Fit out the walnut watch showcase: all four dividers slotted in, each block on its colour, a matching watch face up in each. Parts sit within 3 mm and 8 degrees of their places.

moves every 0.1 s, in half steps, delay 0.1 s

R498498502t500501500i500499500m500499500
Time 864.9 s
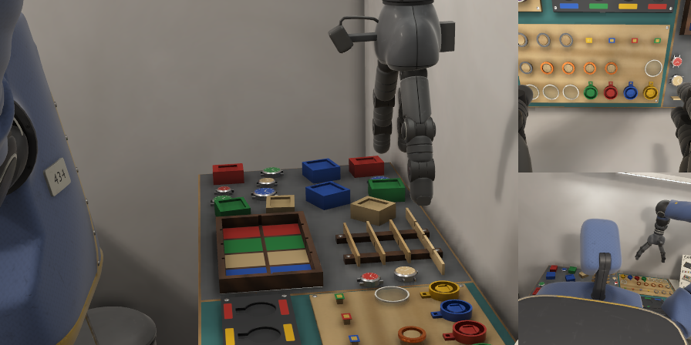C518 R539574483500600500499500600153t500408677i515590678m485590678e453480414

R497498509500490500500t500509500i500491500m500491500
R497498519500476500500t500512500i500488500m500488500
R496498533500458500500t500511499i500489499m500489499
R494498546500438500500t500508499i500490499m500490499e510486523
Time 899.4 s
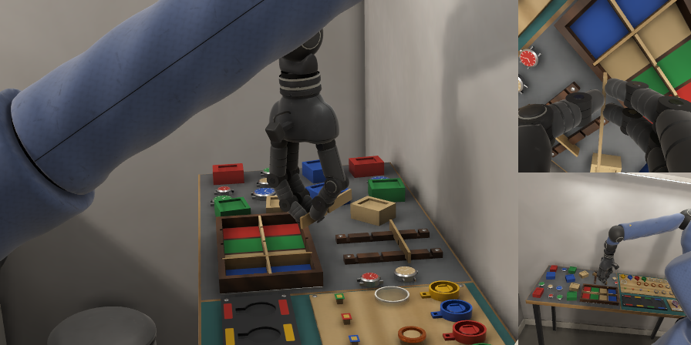C518 R512615555505600502426503567000t500488676i515509678m485509678e532501451

R413500513502574512500e508514521
R417502510500570512500e508516523
R420506510500566510500e510518523
R433512510499558508500e510520525
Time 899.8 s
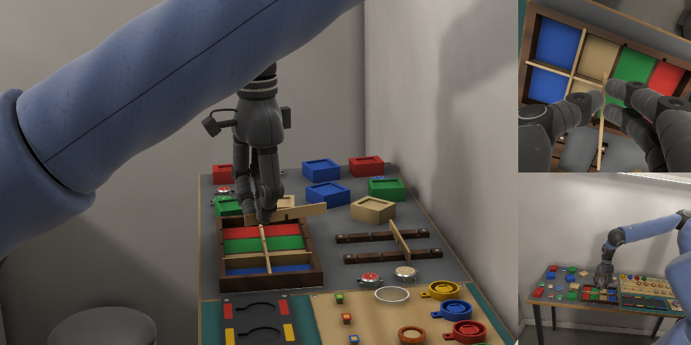C518 R494615558499600502472497596000t500488676i515509678m485509678e533502457

R458522505499534506500e513524516
R484526503501512504500e513524506
R496516501
hold
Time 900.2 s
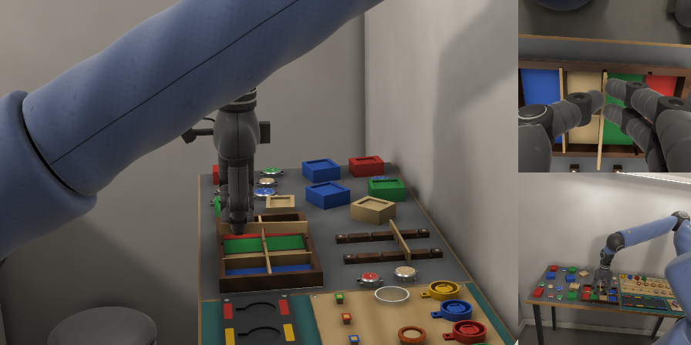C518 R487620559496600503494497600000t500488676i515509678m485509678e534505461

hold
R496498501t500517492i500486493m500484493
hold
hold
R498502502498496498500
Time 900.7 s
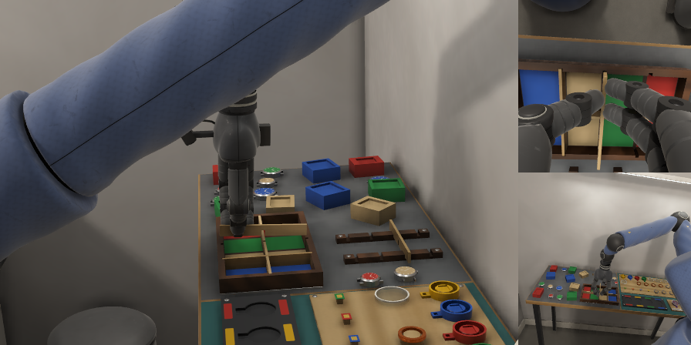C518 R487620559496600503493497600000t500488676i515509677m485509678e535506461

R497506505496494499500
R499506504496496503500
R500502500499500506500
R502500498499508504500
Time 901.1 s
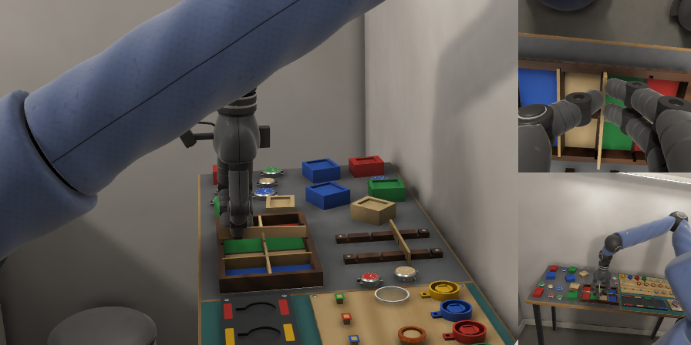C518 R487622560495600501491499600000t500488676i515509677m485509678e535507464

R500500498500510500500
R498504500499504496500
R500504500499498496500
hold
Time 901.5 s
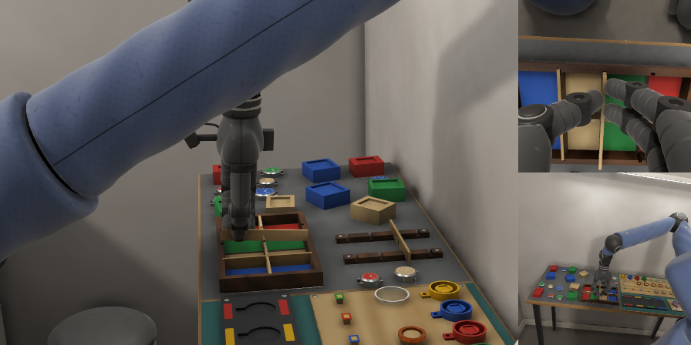C518 R487623559494600501495499600000t500488676i515509677m485509678e536508463

R498498500502500498500
R498498500
hold
hold
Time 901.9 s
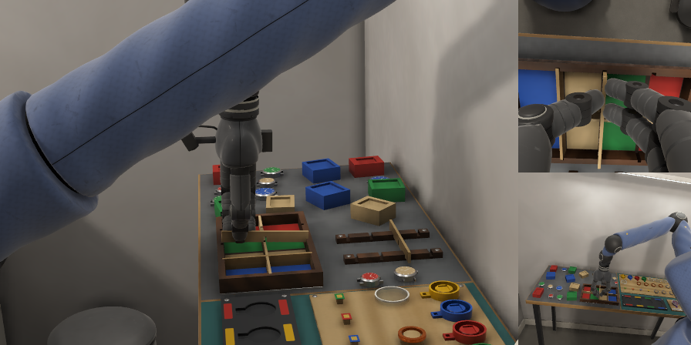C518 R487623560496600501494498600000t500488676i515509677m485509678e535508464

R498498500
R496500499500500498500
R494502499501500492500
R494506501502500487500
R494504501
hold
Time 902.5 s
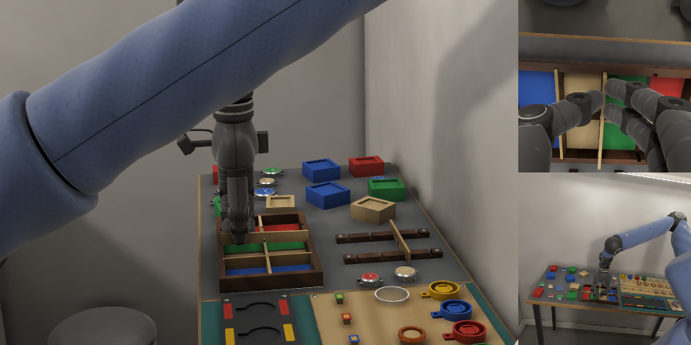C518 R487624559501600502494498600000t500488676i515509677m485509678e535506466

hold
R498498498
R496500499
R496502499
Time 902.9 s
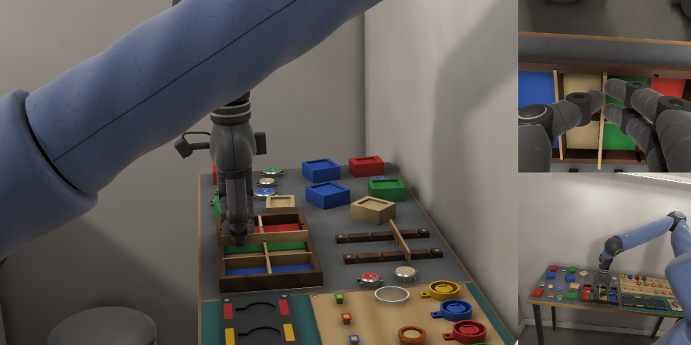C518 R487624559502600502494498600000t500488676i515509677m485509678e534506466

R496506499
R498508498500500498500
R498510498
R498510498
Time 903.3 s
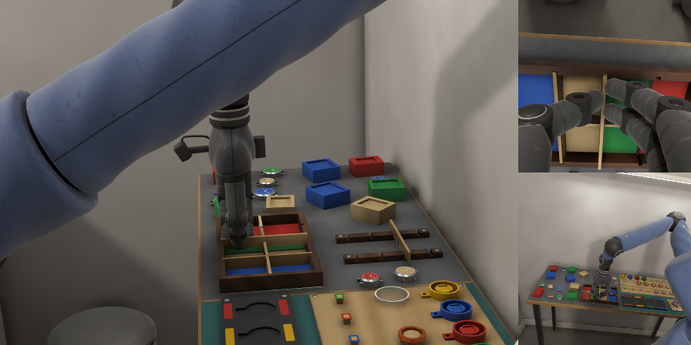C518 R487626559502600502494498600000t500488676i515509677m485509678e535507467

R498508498e502502500
Rt500514494i500488495m500486493
R496500499t500506498i500495498m500494498
Rt500499500i500501500m500501500
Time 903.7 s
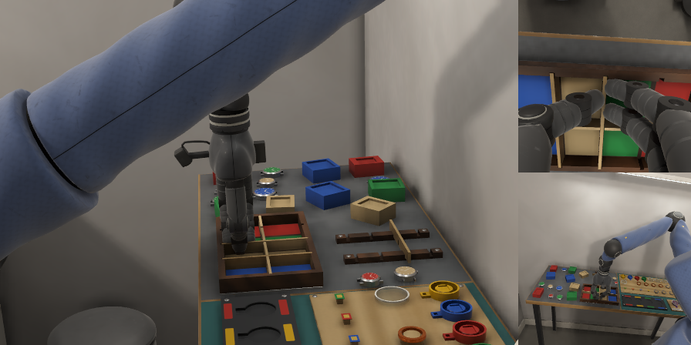C518 R487628559502600502494498600000t500488676i515509677m485509678e535507468

Rt500498500i500502500m500502500
Rt500497500i500503500m500503500
Rt500496500i500503500m500503500
Ri500503500m500503500
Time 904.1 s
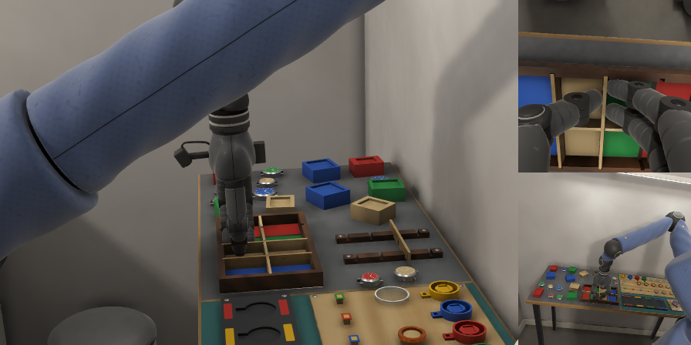C518 R487628559502600502494498600004t500486676i515511678m485512679e535507468

Rt500499500i500503500
Ri500503500
Ri500503500
Ri500503500
hold
Ri500503501
hold
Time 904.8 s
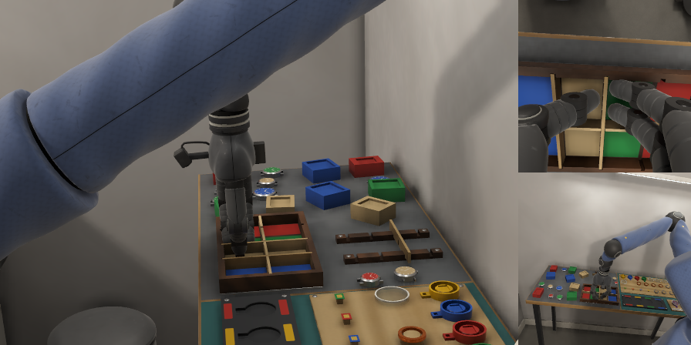C518 R487628559502600502494498600009t500483676i515515677m485515679e535507468

hold
R496474501
R504454499500496500500
R536452498499472496500
R574462493497446494500t500499500i500499500m500502499e494484454
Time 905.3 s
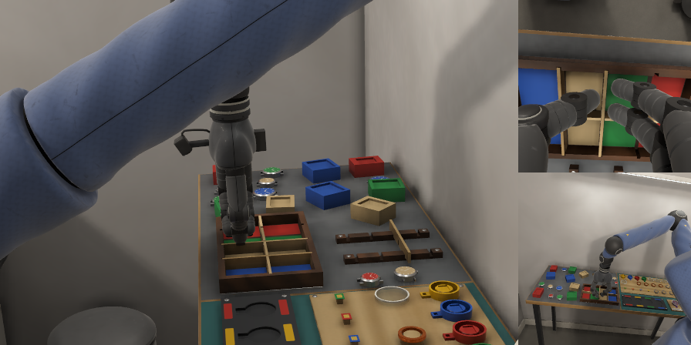C518 R488622559503600502490498599010t500483676i515517678m485515679e534505466

R592476492497434494500e489476451
R594488492497432494500i500500501e491482459
R590494492497430492500m500501500e498494468
R592498490495430493500e501502473
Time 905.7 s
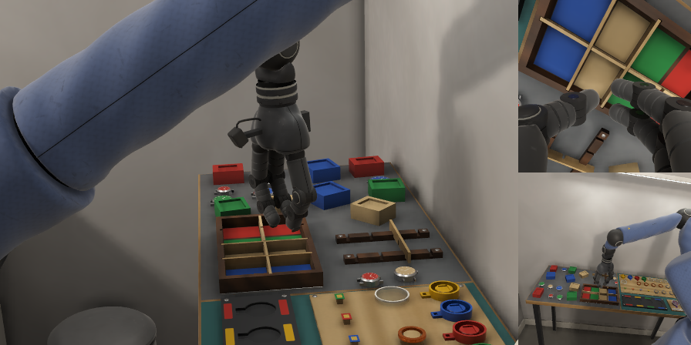C518 R508618557505600502444501583012t500483676i515516678m485516678e532500456

R596496489495430493500e502502475
R596498491495430493500i500500499e502502479
R594500492494430491500e502502486
R592504490494430491500e500502490
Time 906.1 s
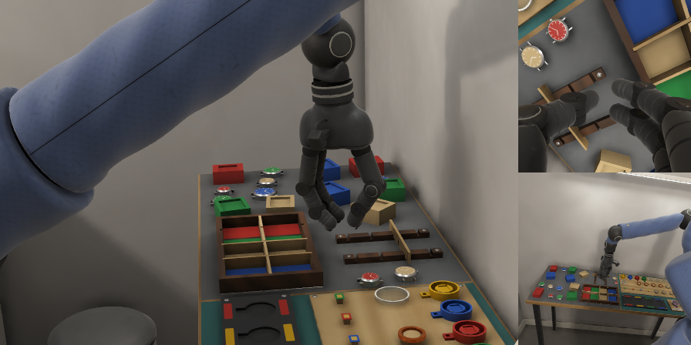C518 R530618555508600501410507542012t500483676i515516678m485516678e532500450

R590508490493432493500
R574514493495446493500
R546520496497466494500
R520518499497482496500
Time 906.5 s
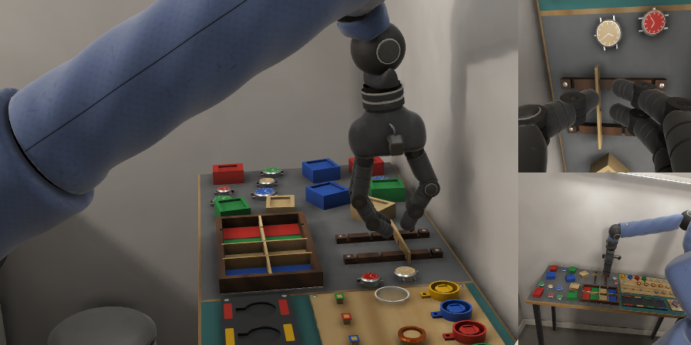C518 R548621553511599501401511499012t500483676i515516678m485516678e532501448

R504506501
hold
hold
R498498500
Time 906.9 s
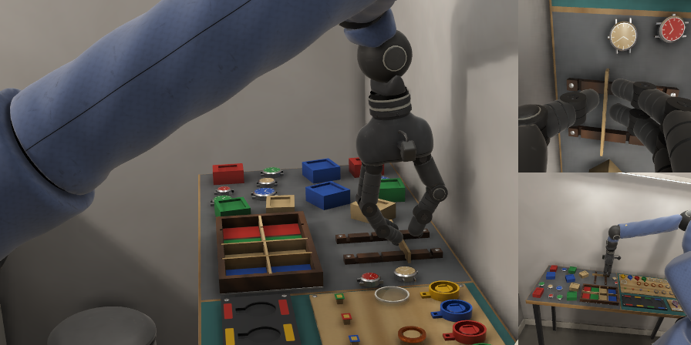C518 R549623552512599501401512494012t500483676i515517678m485517678e533502449

R498504500
R496514501
R496520501
R498520500
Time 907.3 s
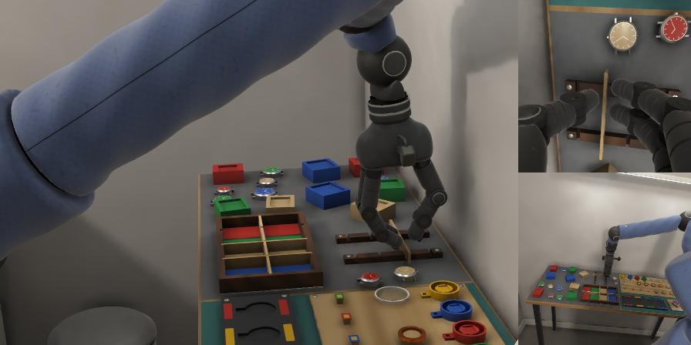C518 R549625552512599501401512494012t500483676i515517678m485517678e534503449

R498516500
R498510500e503504504
R498504500e500502502
hold
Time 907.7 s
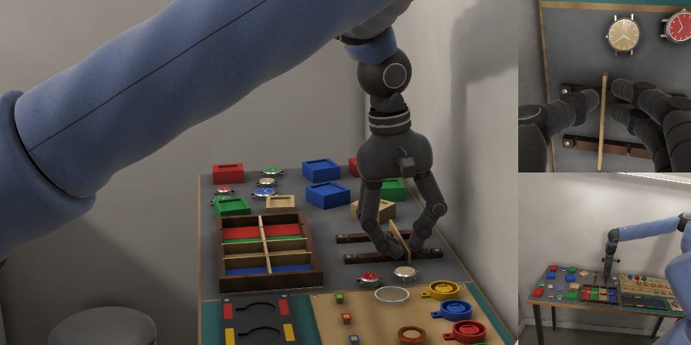C518 R549629553512599501401512494012t500483676i515517678m485516678e535505450

Rt500503500i500497500m500497500
Rt500504500i500496500m500496500
Rt500504500
Rt500505500i500496500m500496500
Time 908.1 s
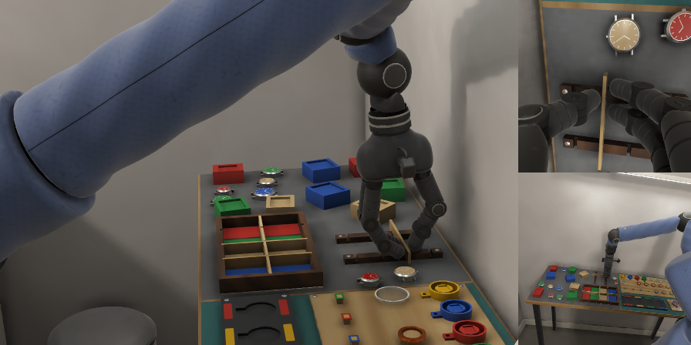C518 R550629553512599501401512494007t500484676i515514678m485514678e534505450

Rt500505500i500496500m500496500
R496500499t500505500i500496500m500496500
Rt500500499i500499500m500501500
R496502499500500500500t500508496i500496498m500496498
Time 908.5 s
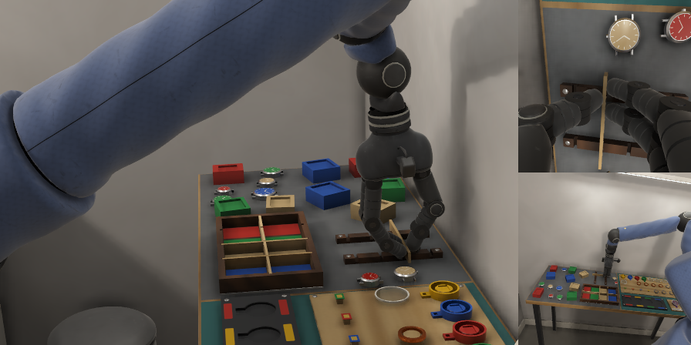C518 R549628553512599501401512494002t500487677i515511678m485511678e534504450

Rt500515493i500491496m500490496
R498500500t500520491i500487494m500486494
Ri500487494
Rt500517492i500486494
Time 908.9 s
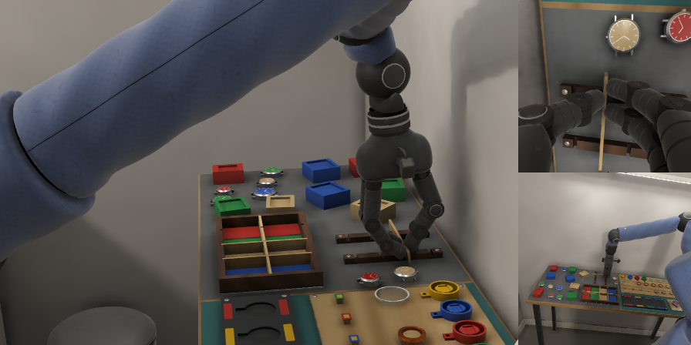C518 R549629553512599501401512494000t500489676i515510677m485510677e534505450

Rm500486494
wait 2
R496486501
R492468499
R484442503500508500500
R469426509502518502500
